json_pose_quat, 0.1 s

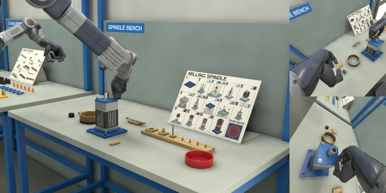R 545 -33 1009, 0 -1 -100, 40 92 -1, 0, tips 18 36 106, 18 58 108, 6 43 74, -10 40 66, -21 39 60. L 463 352 1152, -8 -33 -94, -97 25 -1, 8, tips 18 -30 106, 18 -64 108, 6 -44 74, -10 -40 66, -21 -39 59. Base. Camera -478 -1222 1382, 70 68 -22, 70 -71 1
{"right": {"position": [0.545, -0.033, 1.009], "rotation": [0.001, -0.202, -0.979, 0.005], "gripper": 0.000, "thumb": [0.018, 0.036, 0.106], "index": [0.018, 0.058, 0.108], "middle": [0.006, 0.043, 0.074], "ring": [-0.010, 0.040, 0.066], "little": [-0.021, 0.039, 0.060]}, "left": {"position": [0.463, 0.352, 1.152], "rotation": [0.134, 0.601, -0.780, 0.107], "gripper": 0.008, "thumb": [0.018, -0.030, 0.106], "index": [0.018, -0.064, 0.108], "middle": [0.006, -0.044, 0.074], "ring": [-0.010, -0.040, 0.066], "little": [-0.021, -0.039, 0.059]}, "base": [0.000, 0.000, 0.000]}

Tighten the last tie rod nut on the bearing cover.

{"right": {"position": [0.544, -0.030, 1.010], "rotation": [0.004, -0.077, -0.997, 0.002], "thumb": [0.018, 0.038, 0.106], "index": [0.018, 0.059, 0.108], "middle": [0.006, 0.043, 0.075]}, "left": {"gripper": 0.009, "thumb": [0.018, -0.031, 0.107], "index": [0.017, -0.064, 0.108], "ring": [-0.010, -0.040, 0.065]}}
